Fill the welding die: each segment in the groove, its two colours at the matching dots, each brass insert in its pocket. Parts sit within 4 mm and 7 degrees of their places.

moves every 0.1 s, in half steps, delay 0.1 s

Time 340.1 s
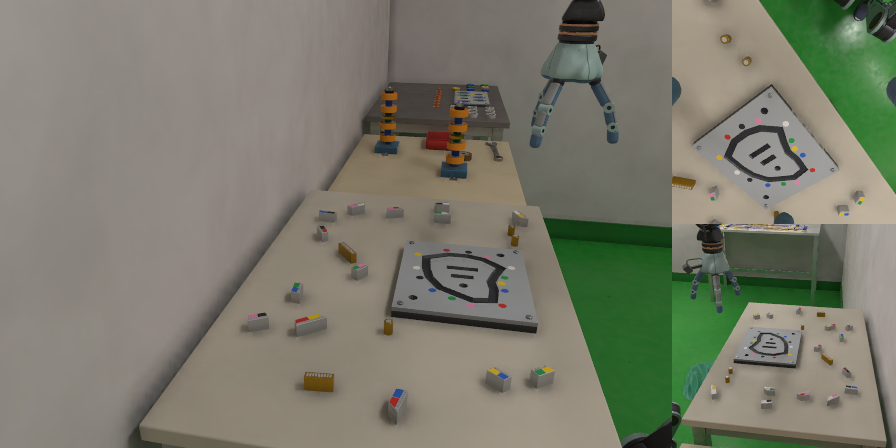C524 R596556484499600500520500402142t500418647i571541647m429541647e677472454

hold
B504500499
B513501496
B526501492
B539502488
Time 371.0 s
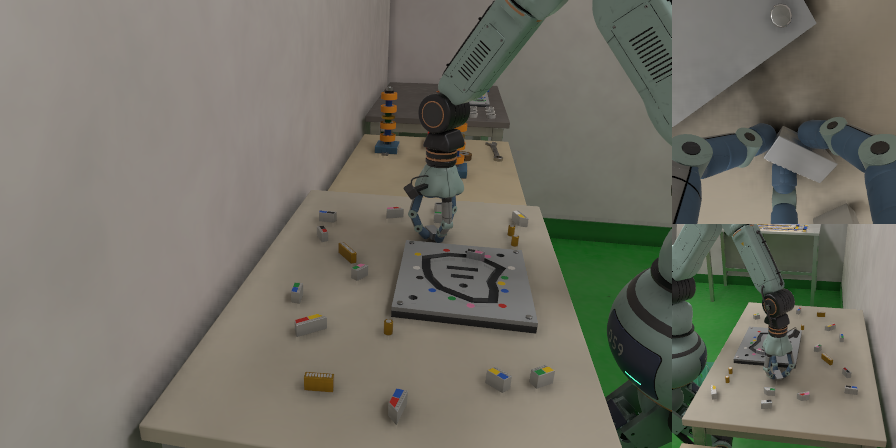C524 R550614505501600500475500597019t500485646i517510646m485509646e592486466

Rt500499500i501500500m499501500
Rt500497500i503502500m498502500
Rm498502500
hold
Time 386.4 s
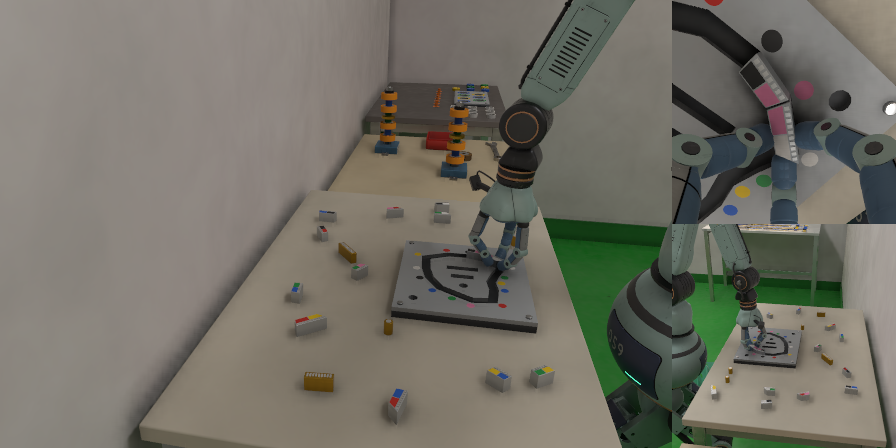C524 R570610467494600505600506496013t500485646i514507645m489506645e614472444

hold
Rt501510495
R500500500
hold
hold
Rt501510495i487491492
R500500500
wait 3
Rt501507497i491494495m504498498
Rt500502499i497498499m501499500
Rt500499500i501501500m499501500
Rt500497500i503501500m497502500
Rt500495500i505502500m494504500
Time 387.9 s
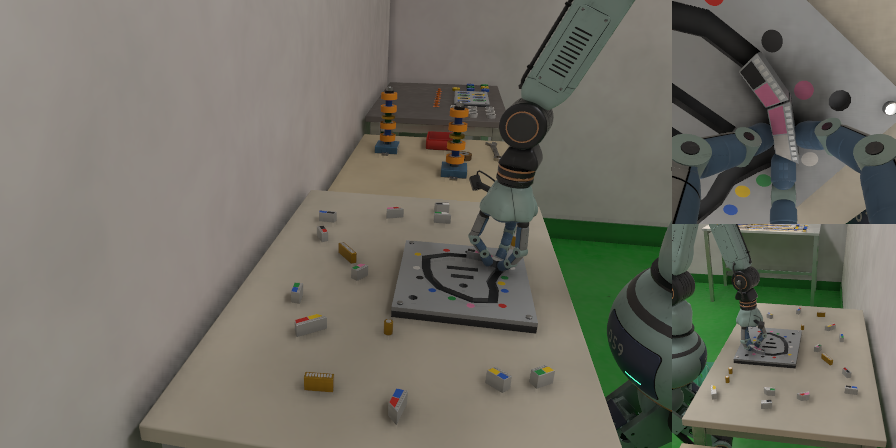C524 R570609467494600504600506496015t500484646i515508646m488507646e614472444

Rt500493500i506504500m493505500
Rm494504501
Rt500497501i503503501m495503502
Rm495503502
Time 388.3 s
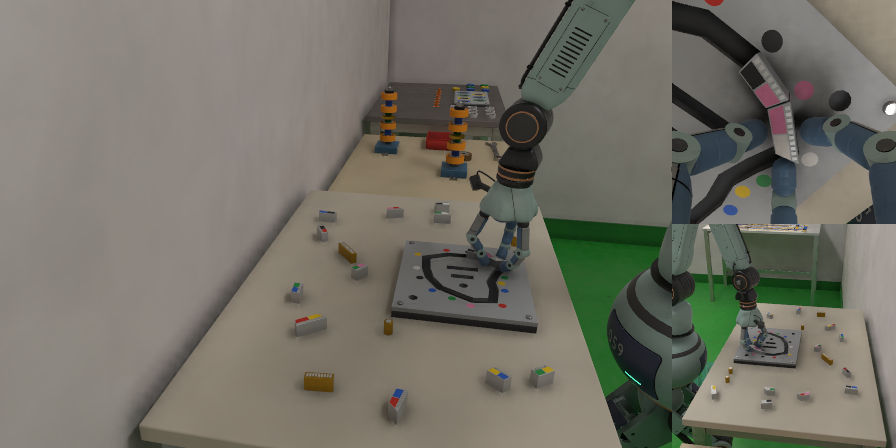C524 R570609467494600504600506496028t500477646i521511646m483510645e614472444

R500498500i499500500m495503502
R500494500i499500500m495503502
R501482502500498500500m496502502
R499470503500494500500t500501500m500499500
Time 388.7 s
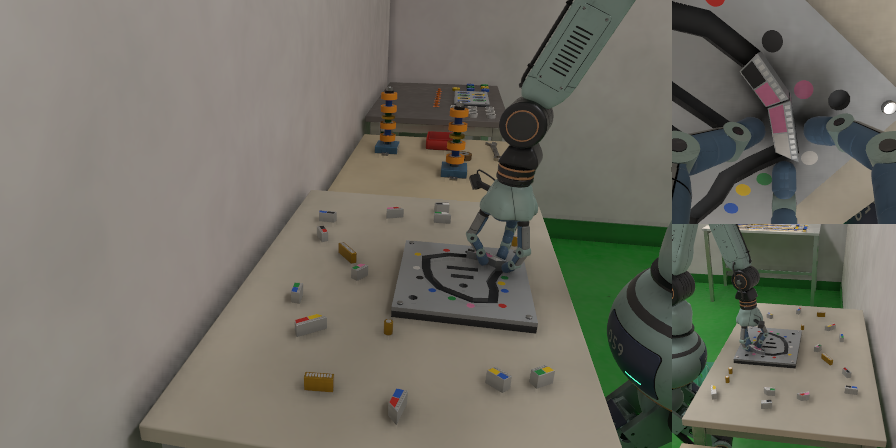C524 R570608467494600504600506497032t500477647i521512646m478513647e616471443

R498466508498482501500m502499500
R497468518498466501500i499499500
R493478530499444498500
R489488540501426497500
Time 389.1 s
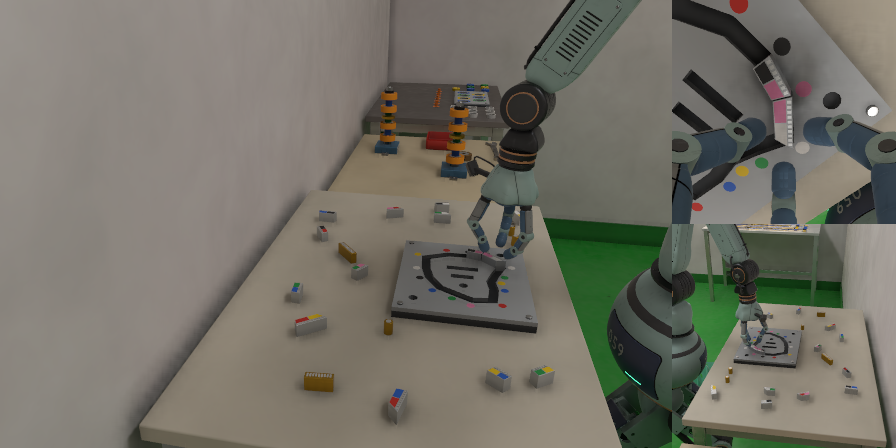C524 R570601470493600503599507515030t500477647i520512646m479512647e621470442

R487496548499412498500m501500499
R487498551500406500500
R487500551502404499500
R488500550502404499500
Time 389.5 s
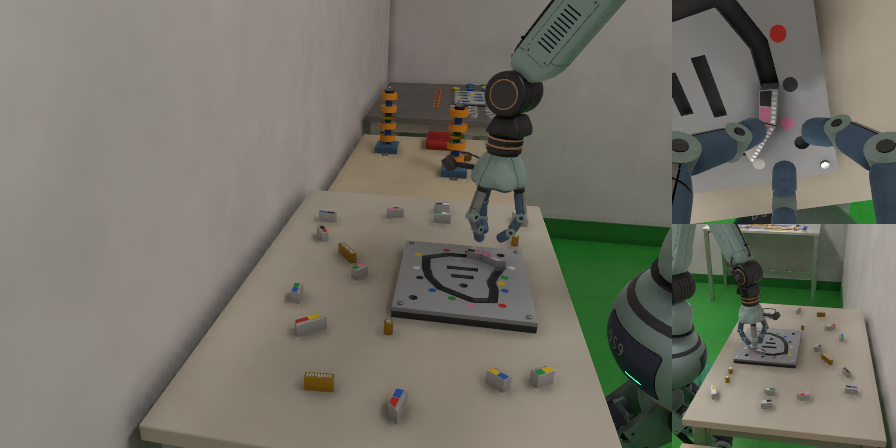C524 R567600480494600498569505572029t500478647i520511646m481512646e615472446

R488500550502406499500
R487500551502406499500
R487500551502404499500
R487500548503406501500
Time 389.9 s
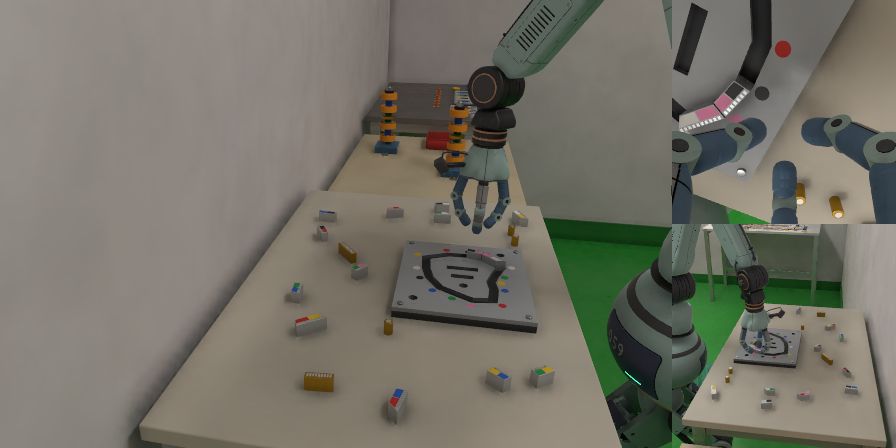C524 R565600491497600496506504600029t500478647i520511646m481512646e609474453

R487500548501406502500
R487500551503404501500
R487500551503404501500
R487500551503404501500
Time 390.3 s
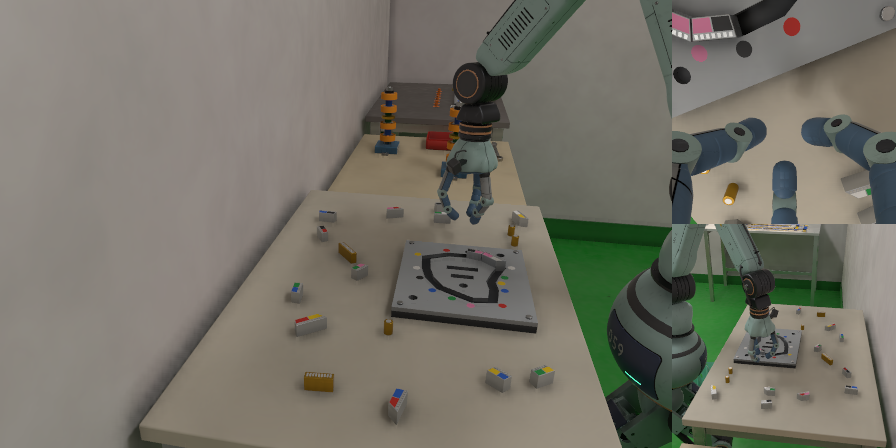C524 R562600500499600496447503585029t500478647i520511646m481512646e606477457

R487502548503408501500
R487502548503406501500
R488500550501404502500
R488504550501404502500
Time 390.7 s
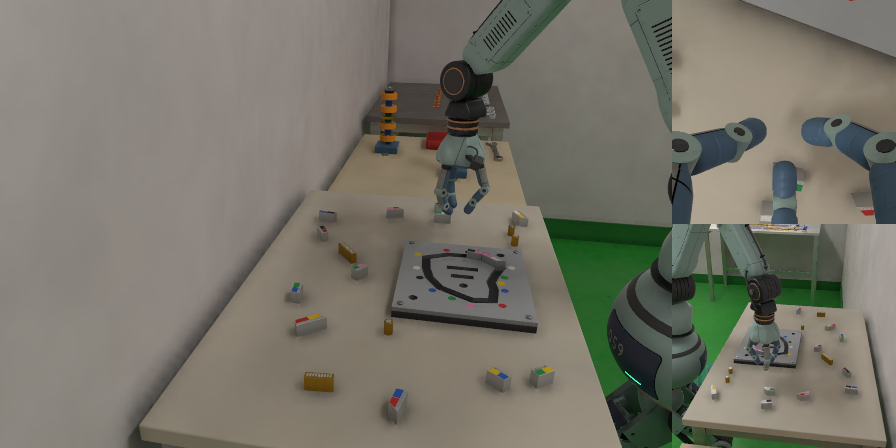C524 R560601511501600498405501531029t500478647i520511646m481512646e602480463

R488508550502406503500
R488512550502406503500
R490516544501414502500
R491516539501426502500
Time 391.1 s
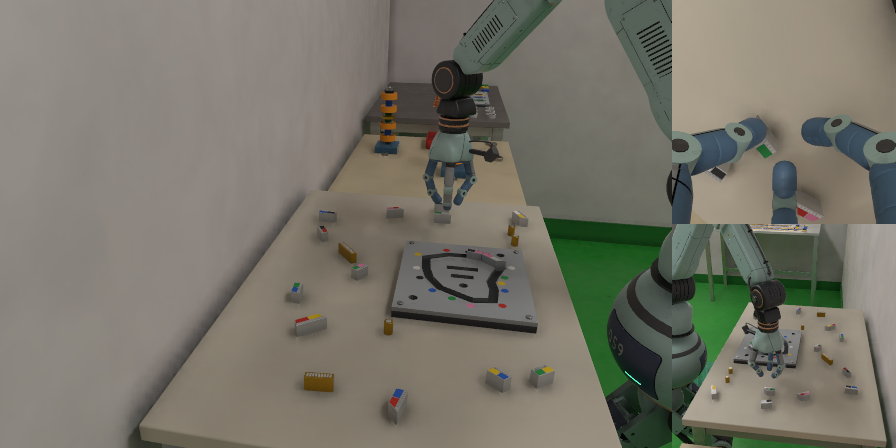C524 R557602522500600499408500461029t500478647i520511646m481512646e599484470

R492514529501444502500
R494510518501464502500
R498504508501482502500
hold
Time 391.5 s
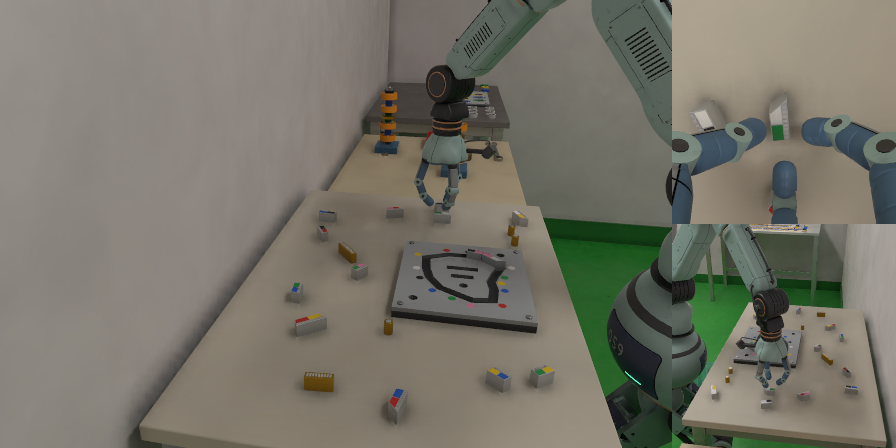C524 R555605529500600499434499425029t500478647i520511646m481512646e596487475

R500500500
hold
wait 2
R498506501500498500500
R497514499501496497500
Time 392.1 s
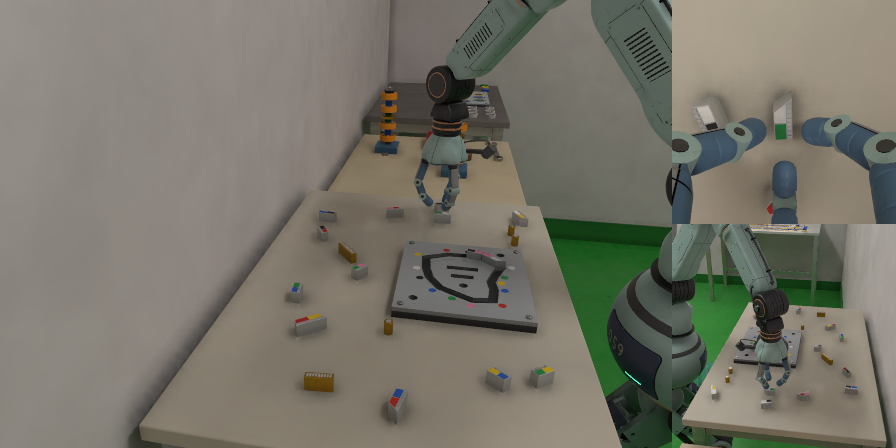C524 R555605529499600500434499425029t500478647i520511646m481512646e596487475

R496524500501494497500
R496530500
R498528501500498500500
R500520500t500505500i496498500m503498500
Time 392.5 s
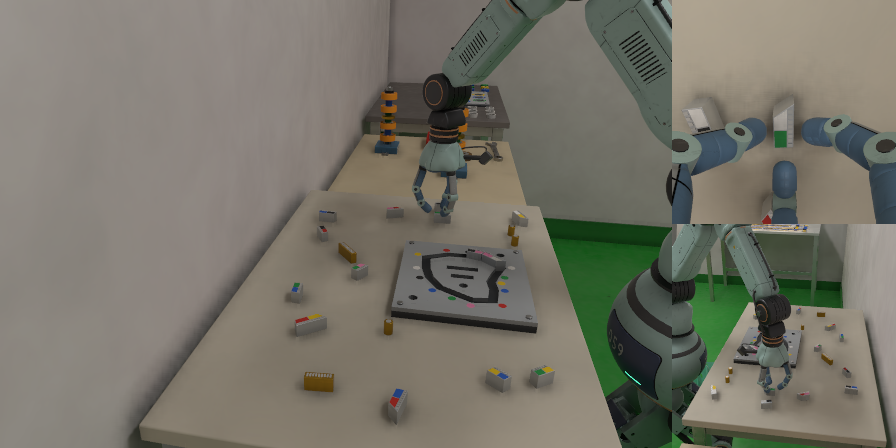C524 R555611529501600500437500423029t500478647i520511646m481512646e594490477

hold
Rt500505500m503498500
Rt500505500i496498500m503498500
Ri496498500m503498500
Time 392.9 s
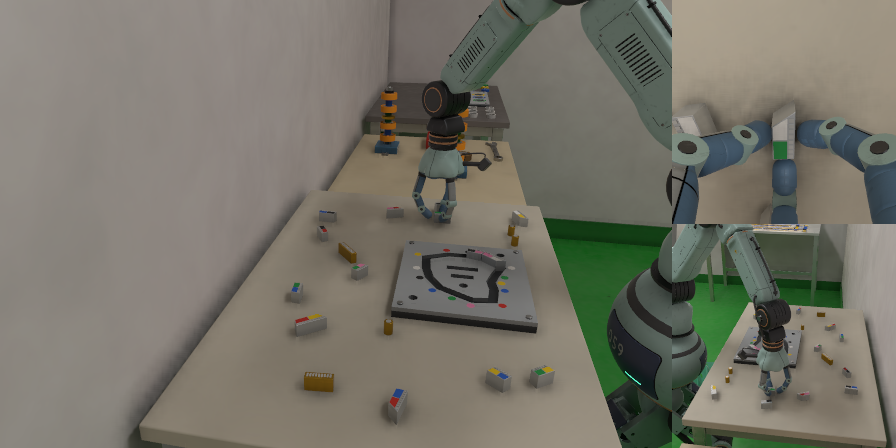C524 R555612529501600500437500422021t500482647i516509646m483510646e593490478

Rm503498500
Rt500503499i498498499m501499499
Rt500507497i493495496m506496497
Rt500511495i488492493m511494494
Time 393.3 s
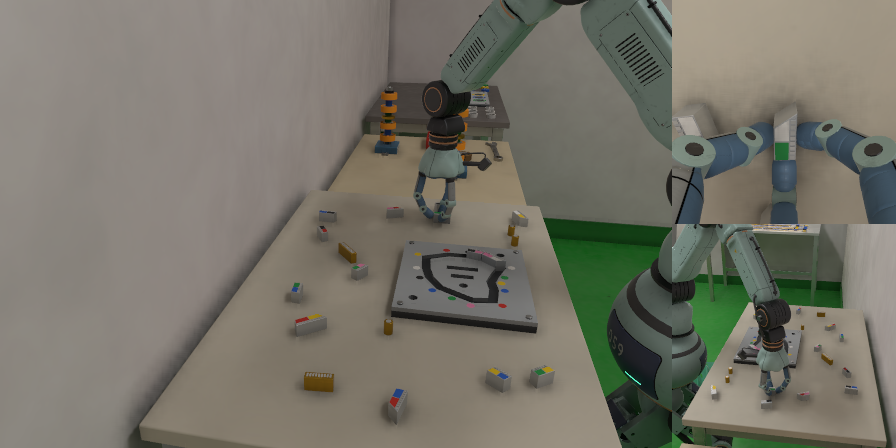C524 R555612529501600500437500422017t500485647i514509647m486508646e593490478

Rt500508496i492494495m508496496
hold
R500496500m506496497
R500488500i492493495
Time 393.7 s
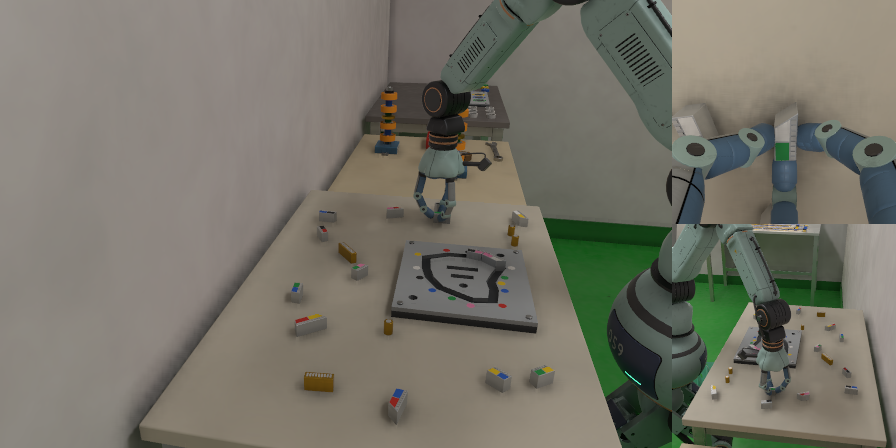C524 R555612529501600500437500422014t500486646i513509646m487508645e593490477

R502474499500498500500
R503460493500496500500
R505454474500488500500
R509456450500476500500t500509496i490492495m508496496
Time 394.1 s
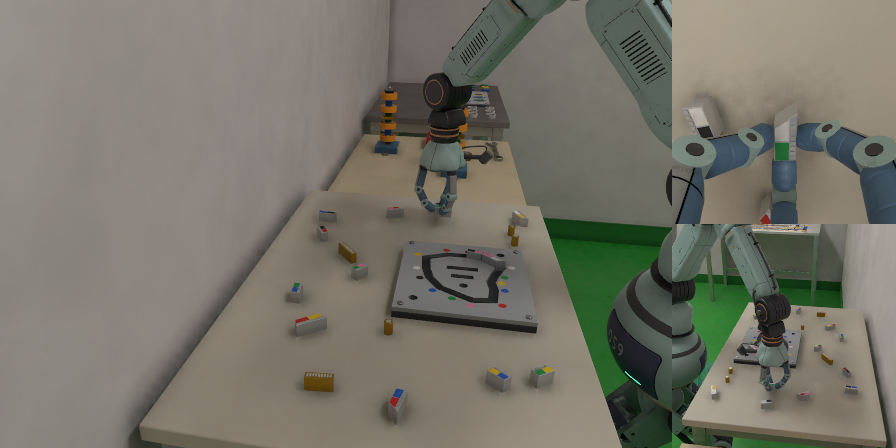C524 R555607528500600500438500422014t500486647i513509646m487508645e595488475

R517468417499460498500t500510495i489491493m509495495
R523482389500446496500i488491493m510495495
R528492370500438496500
R529498357500432496500t500510495
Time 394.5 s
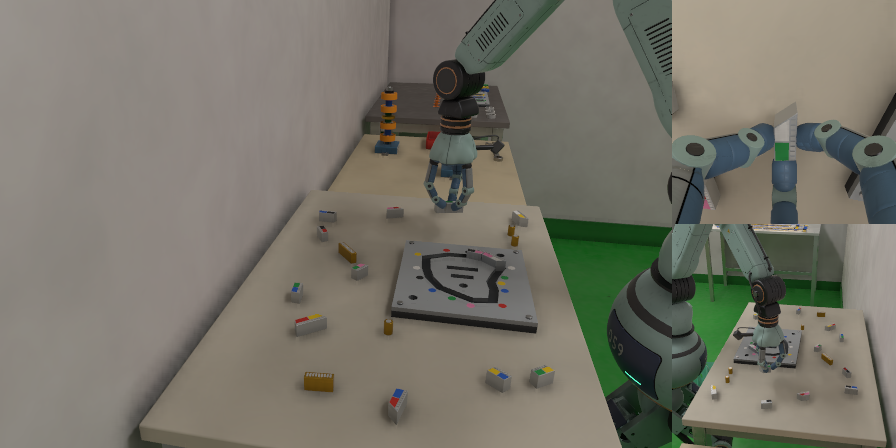C524 R559600508502600501468502405013t500486646i513508646m488508645e604478458

R531500356501430497500
R529502360499432498500
R528506367498436497500
R524508386500444496500
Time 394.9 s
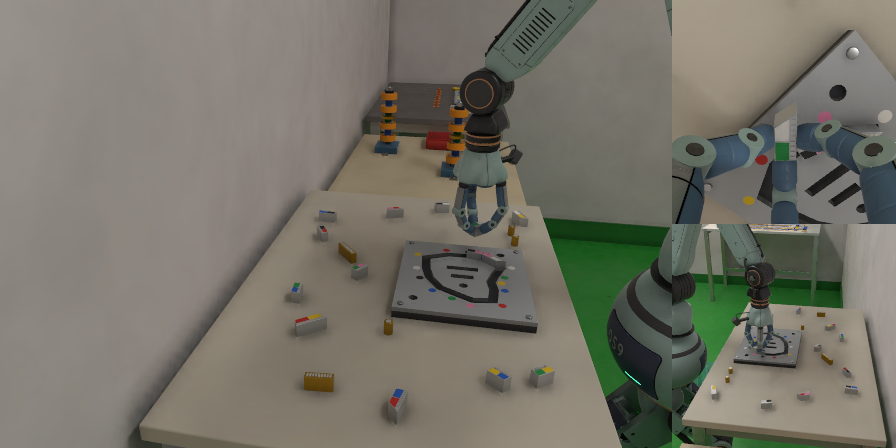C524 R565600477503600503518503402013t500486646i513508646m488508645e615472444

R517510417499458498500
R510510444497472499500
R505508471497486499500
R501506490i489490493
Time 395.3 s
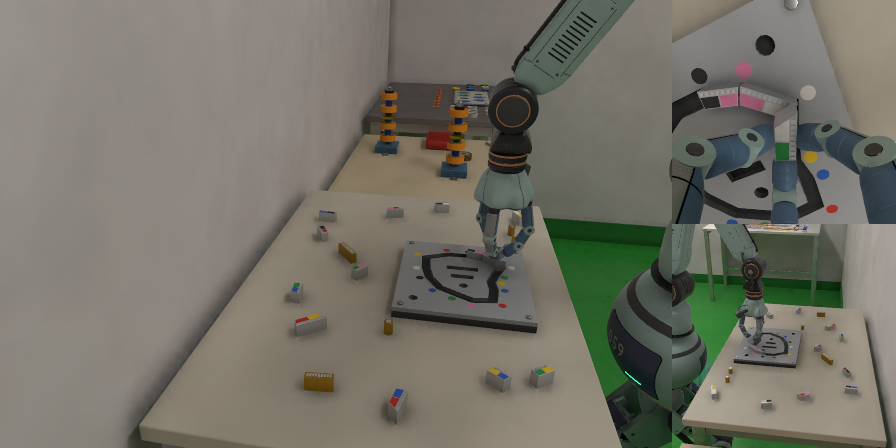C524 R569602462503600505543503410013t500486646i513508646m488508645e618471442

hold
R500502500
hold
hold
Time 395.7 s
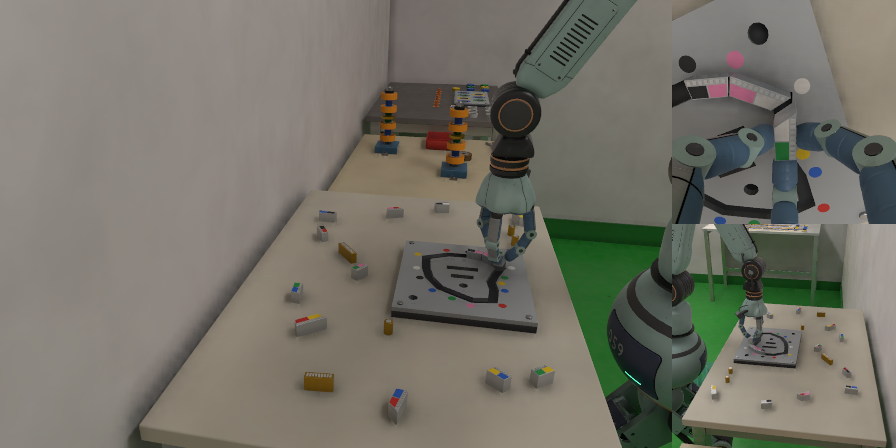C524 R569603461503600504545502411013t500486646i513508646m488508645e617471442

Rm508495496
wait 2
R498500501501502502500
R498502501
R498506501501502502500
R498510501501502502500
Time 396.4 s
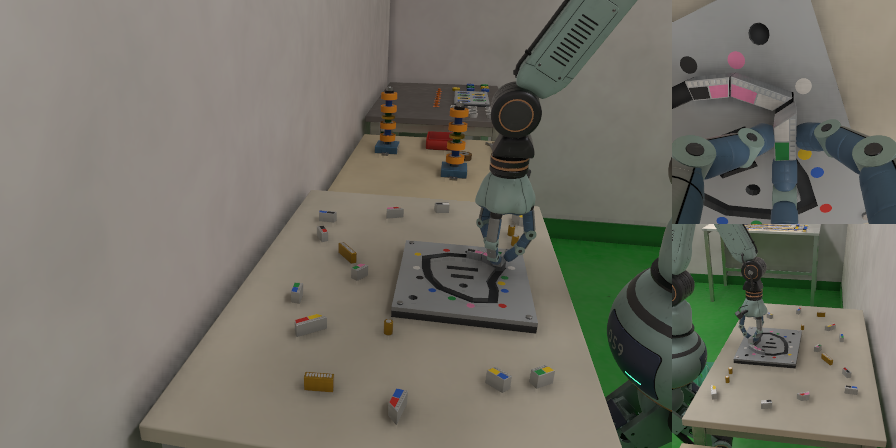C524 R569604461502600504544503410013t500486646i513508646m488508645e617471442

R500510500
R500506500
R500506500
R500506500
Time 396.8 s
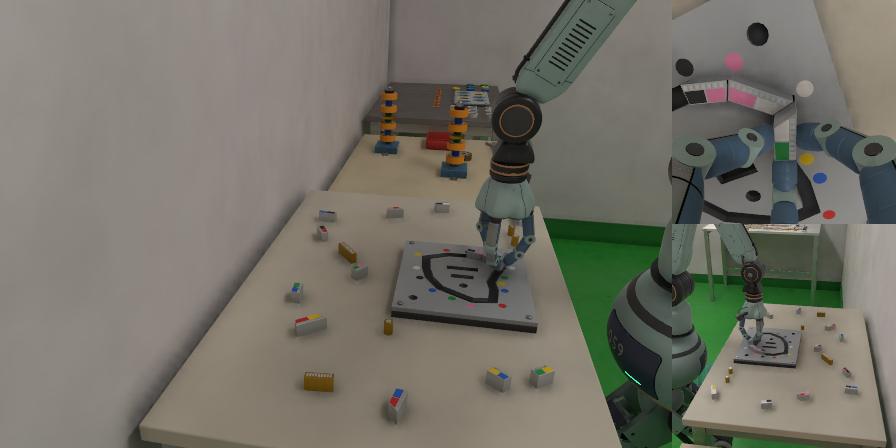C524 R569605461502600505543503410013t500486646i513508646m488508645e616472442

R500508500
R500508500
R500508500
R500508500
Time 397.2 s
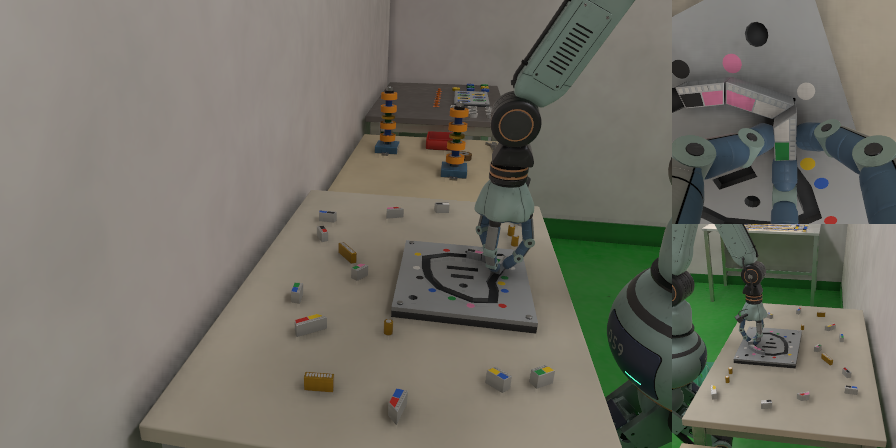C524 R569607461502600505543503410013t500486646i513508646m488508645e614472443

R500506500
R500506500
R500508500t500511494i489489492m507495496
R500506500
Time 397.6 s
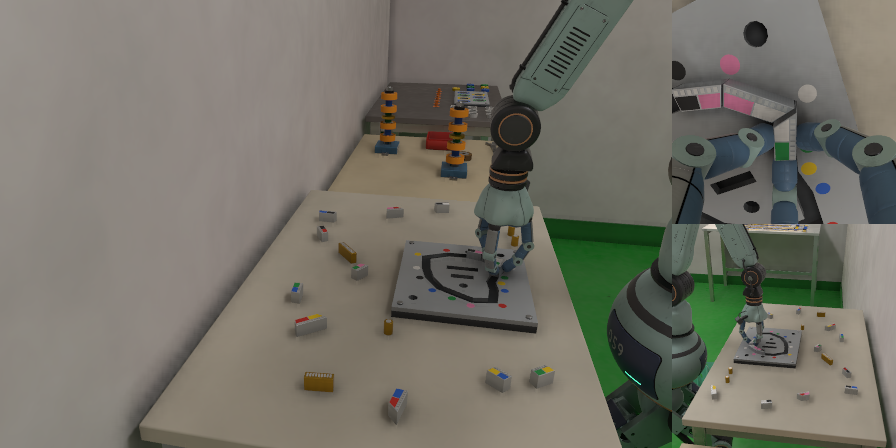C524 R568609461502600505543504410013t500486646i513508646m488508645e612473443

R500504500
hold
R500500500
hold
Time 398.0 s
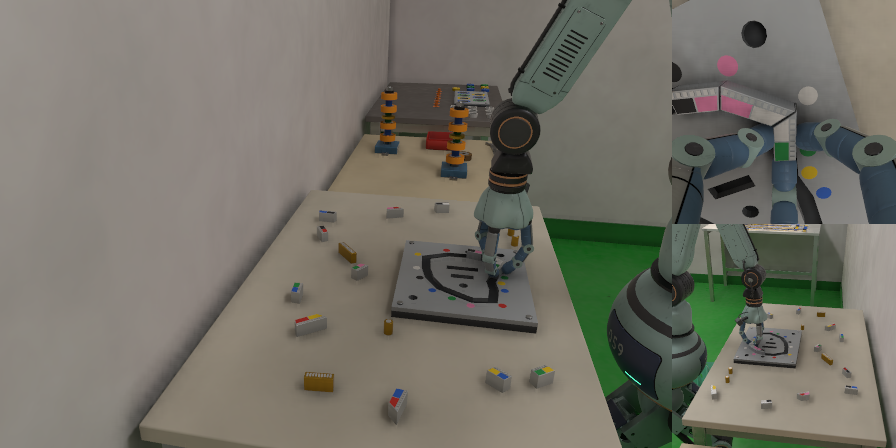C524 R569610461502600505543503410013t500486646i514508646m488507645e611473443

Rt500508496i491492495m505496498
Rt500503498i497497498m502499499
Rt500499500i501501500m499501500
Rt500497500i503502500m497502500
Rt500495500i504502500m496503500
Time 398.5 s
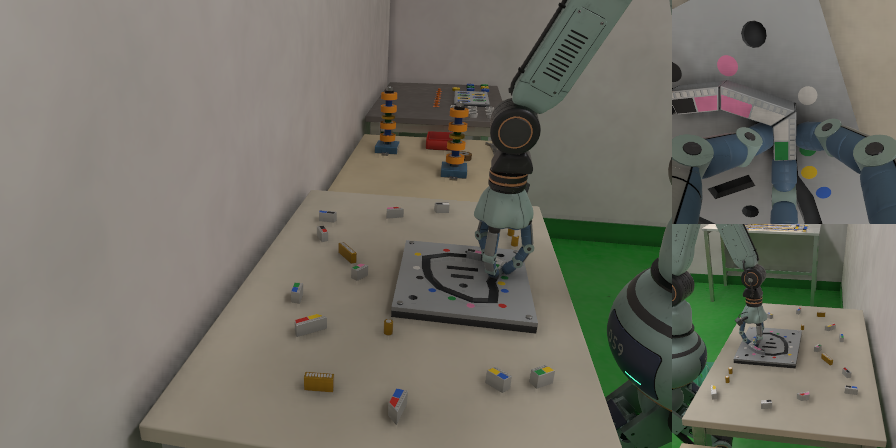C524 R569610461502600505543503410015t500485646i514508646m487508645e611473443

Rt500492500i506503500m493504501
Ri504502500m495503501
Rt500497500
Ri501501501
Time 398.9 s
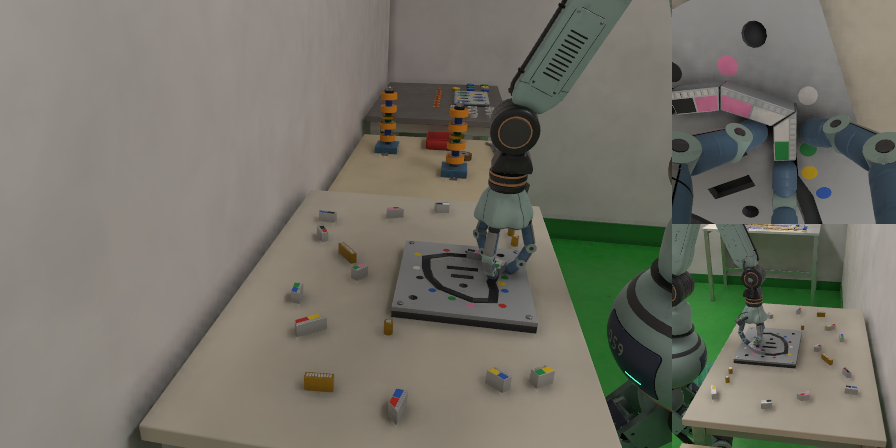C524 R569610461502600505543504410030t500476646i520511646m481512646e611473443

R497496499m499500501
R497490499
R499480498
R499472494500498500500i498499499m501499499
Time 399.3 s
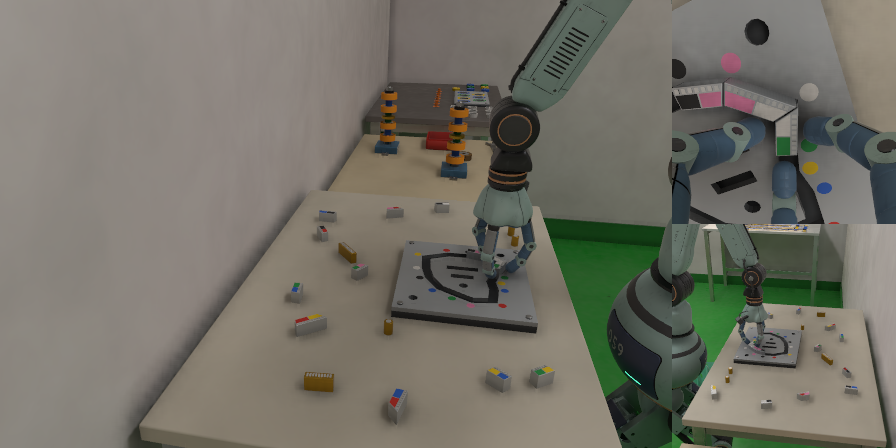C524 R568607461502600505543504410031t500477646i521512647m480512647e614472443

R497466476500494500500i499499500m501500500
R496466451498490501500
R493476417498484501500
R491488390497476499500
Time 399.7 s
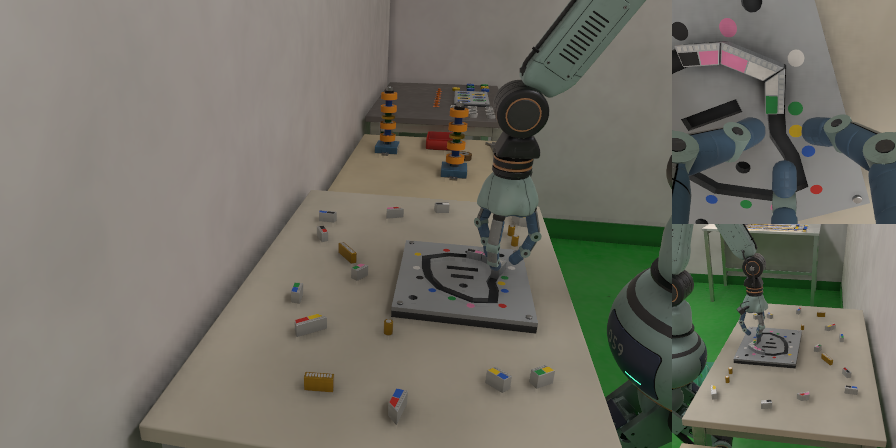C524 R567601453501600505548504412030t500477646i520511647m481512647e620470440

R490498370497472499500
R490502358496470500500
R496508357493470500500
R498514356493468500500
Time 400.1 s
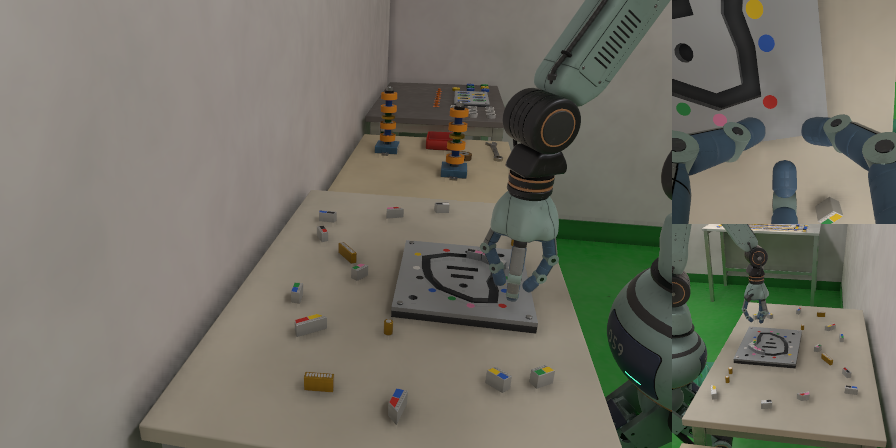C524 R566601420500600503567502426030t500477646i520511647m481512647e618471437

R498518367494470499500
R498518383496474500500
R501514415496482500500
R503510444496488500500
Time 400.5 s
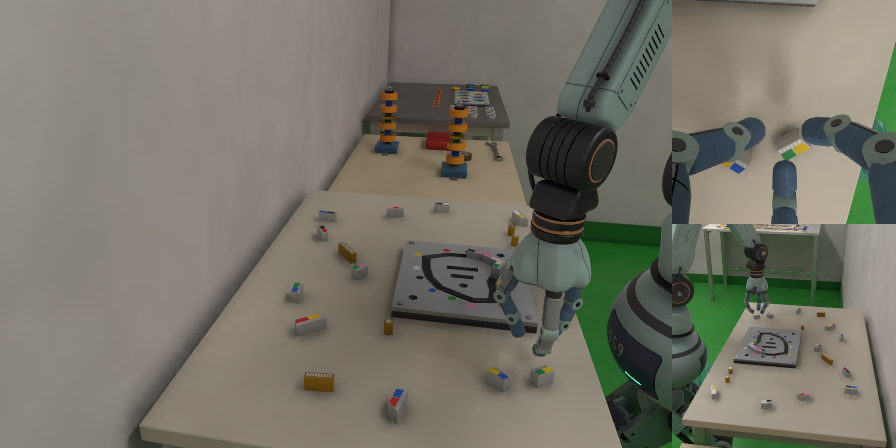C524 R566604397499600502579501439030t500477646i520511647m481512647e612473431

R499506472
R498504489497498499500
hold
hold
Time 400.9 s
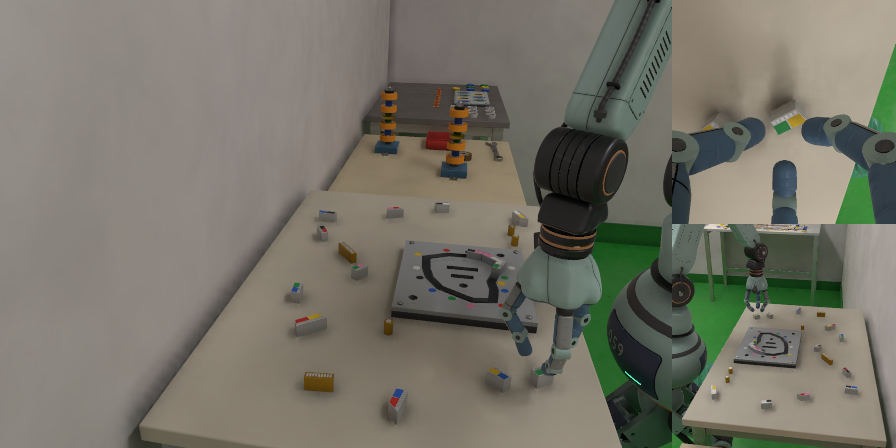C524 R566605392500600500582500442030t500477646i520511647m481512647e609475428

hold
R504508502
R508516505
R509526506
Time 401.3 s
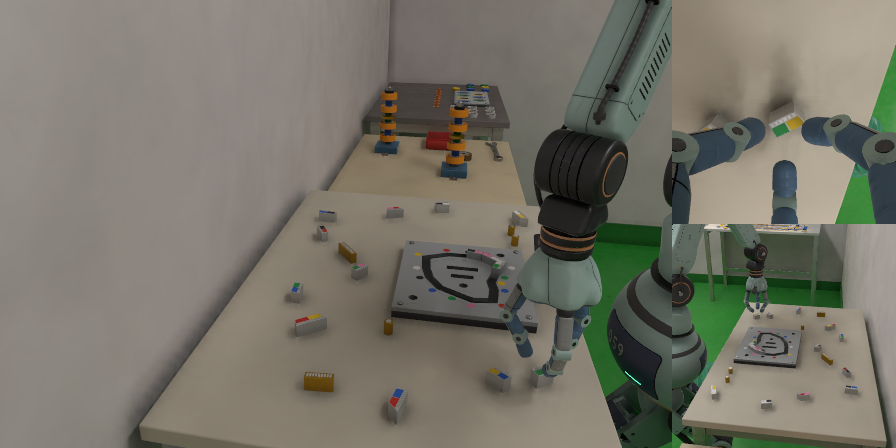C524 R567607393500600500582500442030t500477646i520511647m481512647e608475427

R506530506
R504528502
R500520500t500505500i495497500m504497500
R500510500t500509500
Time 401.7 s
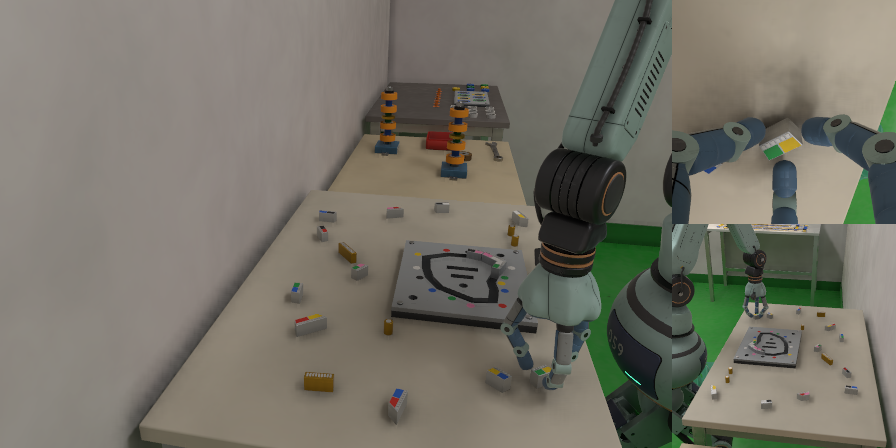C524 R567612393500600500582500442028t500478646i519511647m481511647e605477425

Rt500504501i495497500m505497500
Rt500505500i495497500m505497500
Rt500502499i496498498m504498498
R500500500t500506497i492496496m507496496
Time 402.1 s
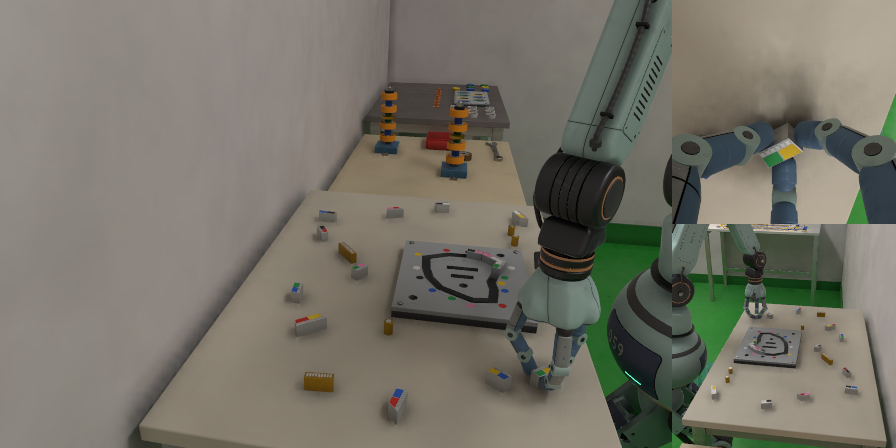C524 R567613393500600500582500442017t500483647i514508647m486509647e604477425

Rt500507497i491495495m509495495
R500494500t500507497
R500488500m508495496
R500474500500502500500
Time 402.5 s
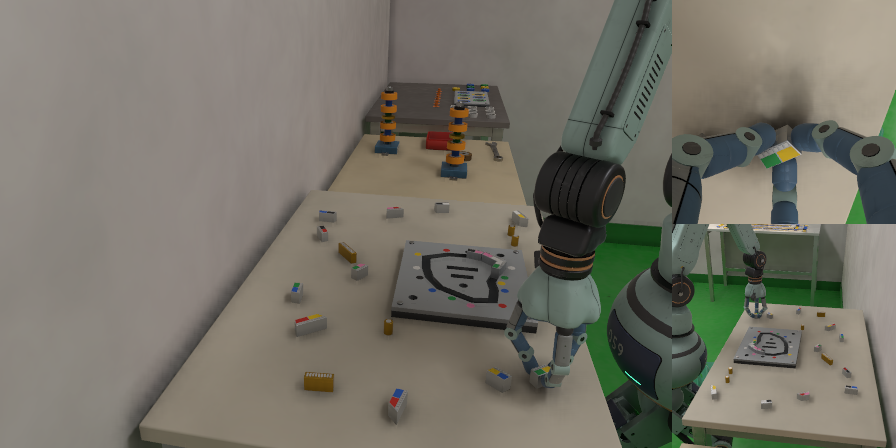C524 R567611393500600500582500442014t500485646i512507646m487508646e605476425

R500460504500506500500m509494495
R501454516500518500500t500508496i492495495m509493495
R500456531500534500500t500509496i490494495m511493494
R498468550500558500500t500509495i489493494m511492493
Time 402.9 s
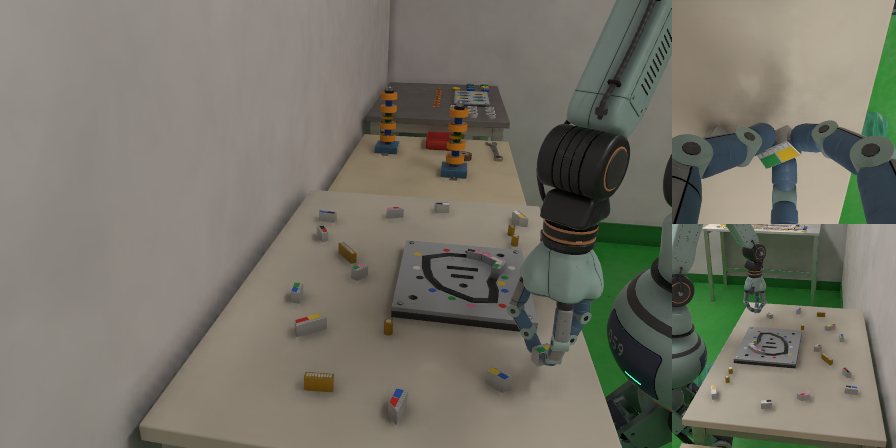C524 R567603396499600500575500434013t500485646i512507646m487508646e611474429

R497482568501578502500
R498494581503592501500i490494494
R500498587503600501500
R500500587501602502500
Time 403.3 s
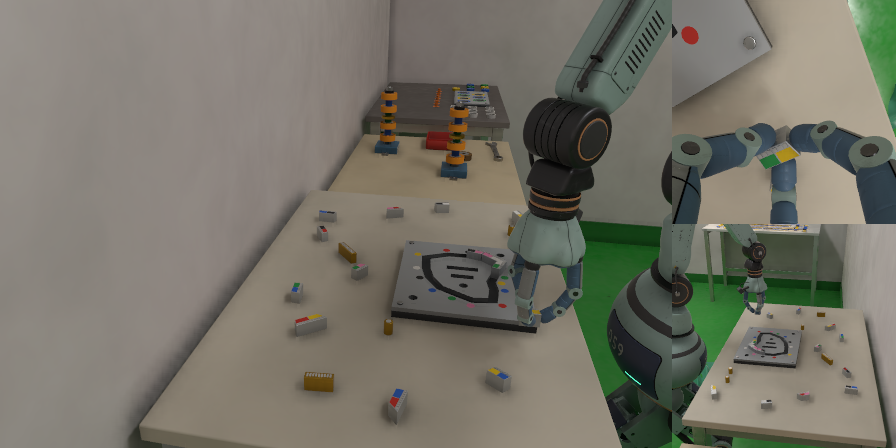C524 R567600411499600500525500403013t500485646i511506645m487507646e618471436

R498500588504604502500
R497500586504602502500
R497500586506600501500
R497502586504602500500
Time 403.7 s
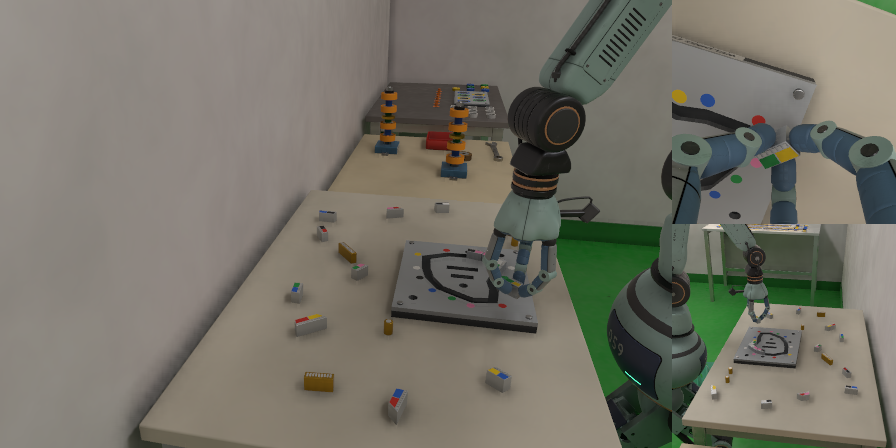C524 R566600430498600502451501413013t500485646i511506645m487507646e622470439

R497502586504600500500
R497504582504596500500
R498508572504584500500
R498510553504562500500
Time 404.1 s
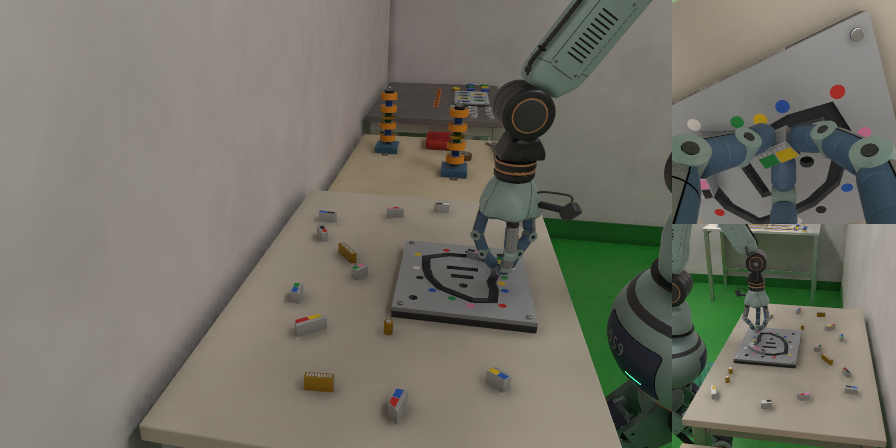C524 R566601450502600504403503474012t500485646i511506645m487507646e619471440

R498510534503540501500t500510496i492495496m511492494
R501508516503518501500
R500506504502506499500
R500504500
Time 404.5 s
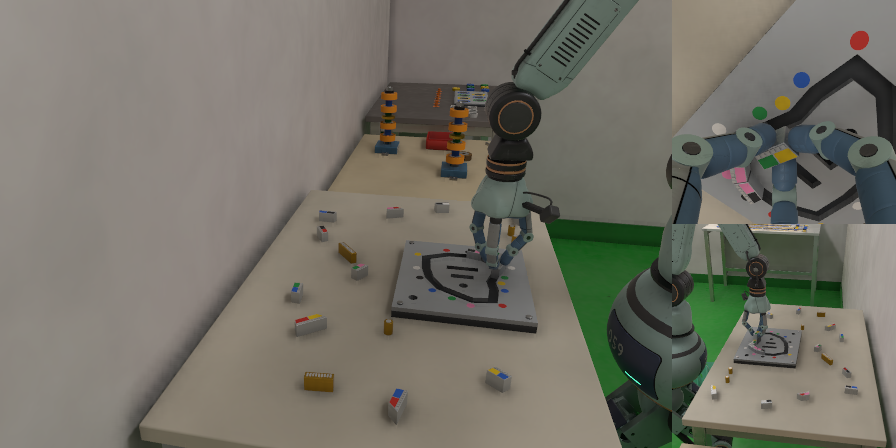C524 R566603455503600505400503493012t500485646i511506645m487508646e617471441

Rm511490493
hold
hold
R499500498501500502500
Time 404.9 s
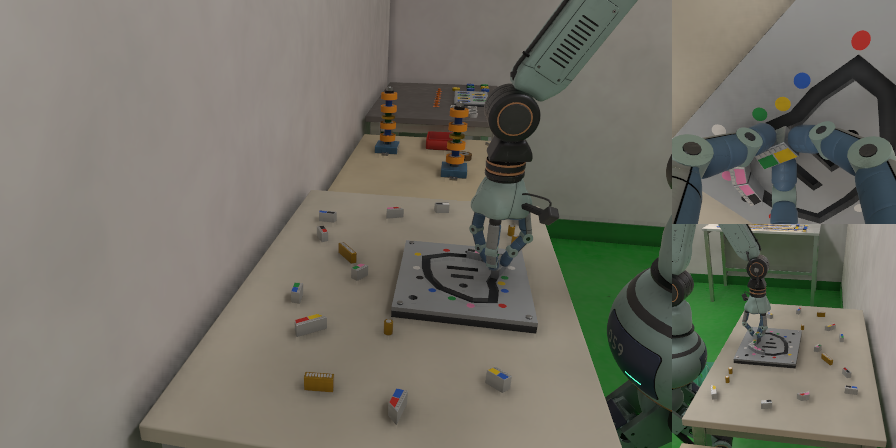C524 R566603455503600505400503493012t500485646i511506645m487508646e616471441

R498504497501502502500
R498506497503502501500
R496508498502502499500
R496510498
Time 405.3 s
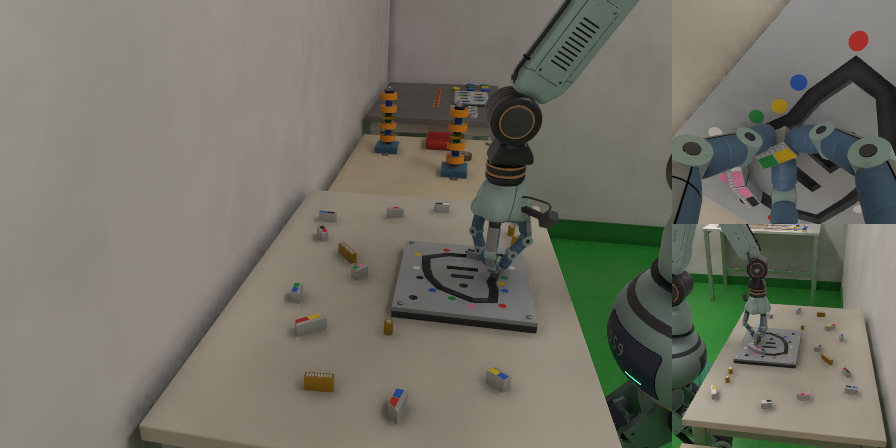C524 R565604454503600506400503494012t500485646i511506645m487508646e615472441

R499510498
R502508499
R500506500
R500508500
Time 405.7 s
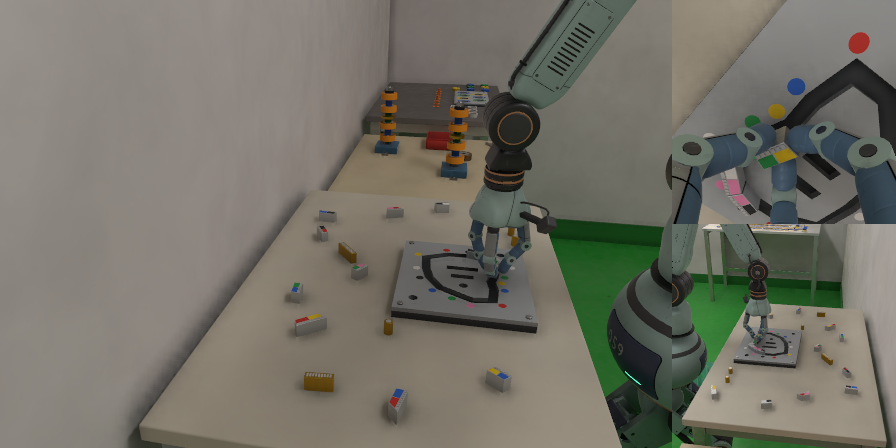C524 R565606454503600506400503495012t500485646i511506645m487508646e613472441

R501510502t499510495i493496497m510489493
R502510503
R501508502
R500506500
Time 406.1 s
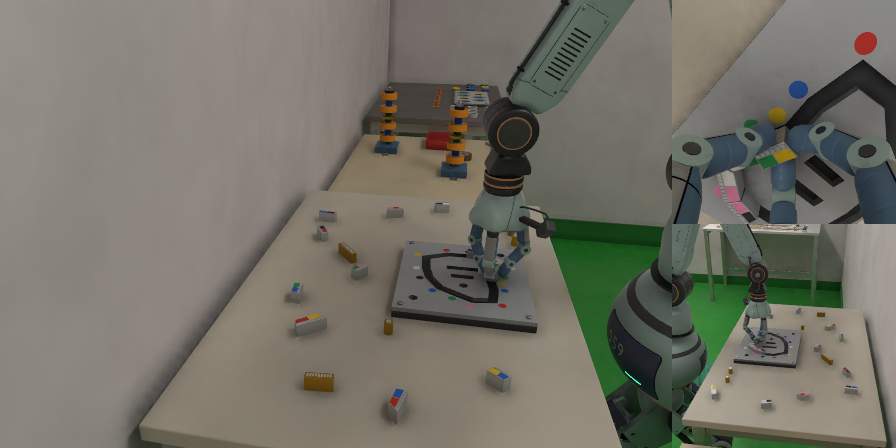C524 R565608454503600506400503495012t500485646i510506646m487507646e611473442

R500506500
R500506500
R500508500t499511494i494496496
R500506500
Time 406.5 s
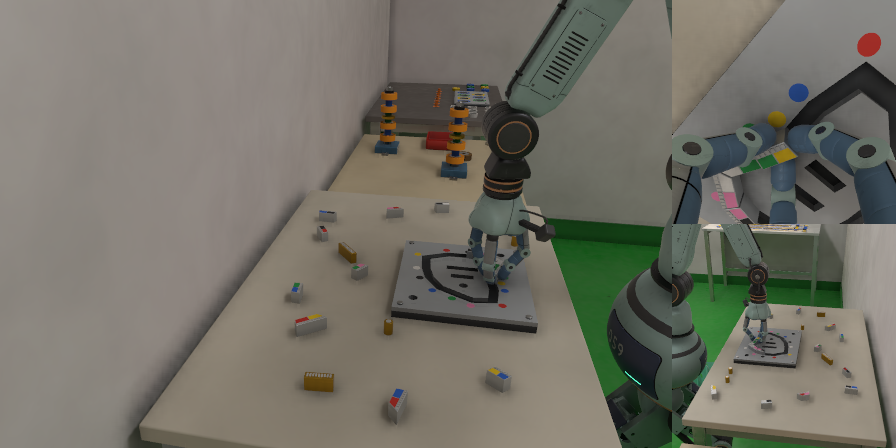C524 R565610454503600506400503495012t500485646i510506646m487507646e610473442

R500500500t499510495m510490493
hold
hold
Rt499510495i495496497
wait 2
Rt499509496i496497498m510491494
Rt500504498i498499499m504496498
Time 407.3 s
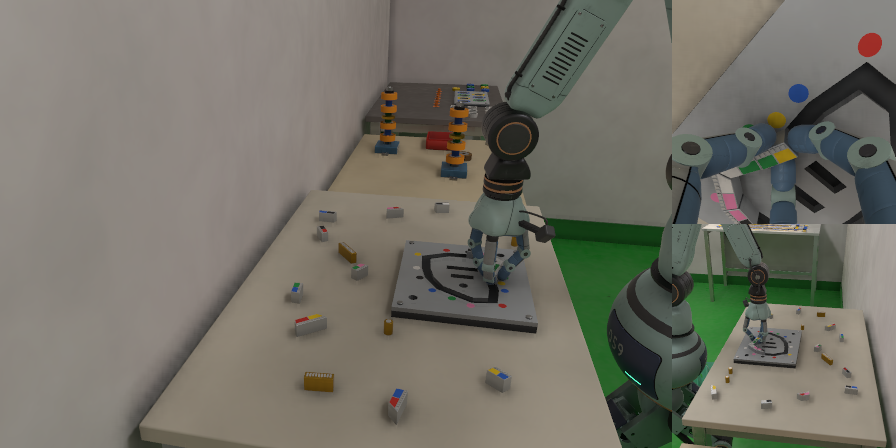C524 R565610454503600506400503495012t500485646i510506645m487507646e610473442

Rt500499500i501500500m499500500
Rt500497500i502501500m498501500
Rt500496500i504502500m496502500
Rt500494500i507505500m494503500
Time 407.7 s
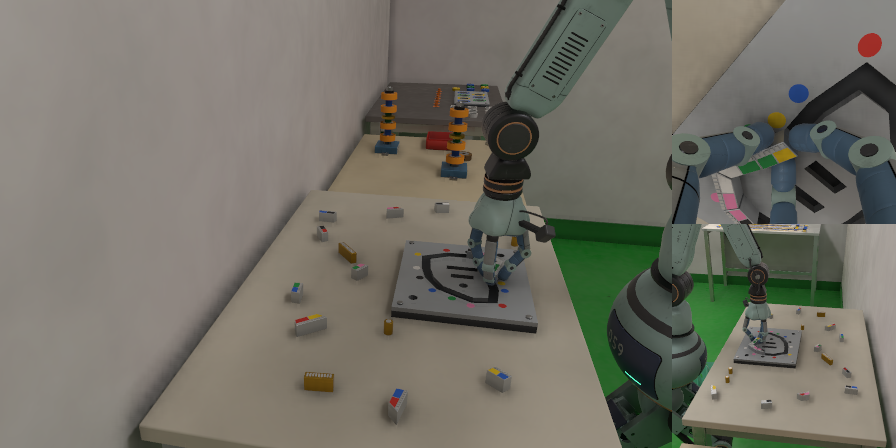C524 R565610454503600506400503495016t500482646i512506645m485508646e610473442

Rt500493501i507505501m493504501
Rt500496501m496503501
Ri505503502
R500498500t500499500i505504502m499501501
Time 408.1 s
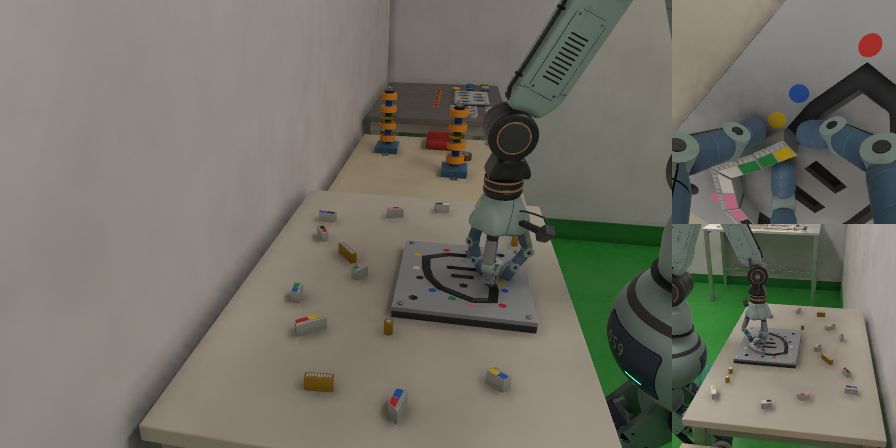C524 R565610454503600506400503495028t500476647i517509645m480511646e610473442

R500494500i505504502
R499484498t500501500i505504502
R499474498500498500500i502502501m501499500
R497468492500488500500i499499500
